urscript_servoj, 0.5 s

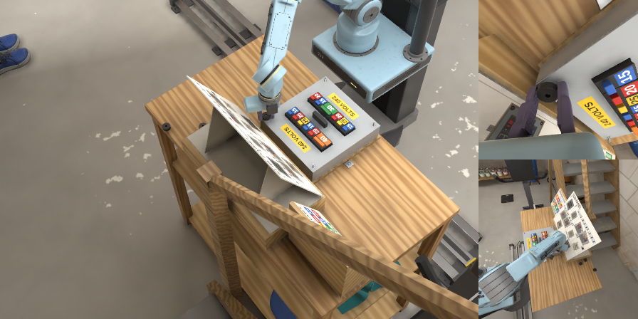R joints 5 38 37 89 -46 72 -46, 585 170 84, 0 0 -100, -90 44 0, 27. Torso joints 451. Base. Camera 1253 1090 1613, -27 -47 -84, -81 59 -6
servoj([0.0950, 0.6716, 0.6509, 1.5516, -0.7970, 1.2576, -0.7941])
rq_move(161)
set_torso([0.451])
set_base([0.000, 0.000, 0.0000])

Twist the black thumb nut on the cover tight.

servoj([-0.0722, 0.6474, 0.3918, 1.4965, -0.6134, 1.2243, 0.1864])
rq_move(255)
set_base([0.000, 0.000, -0.0001])
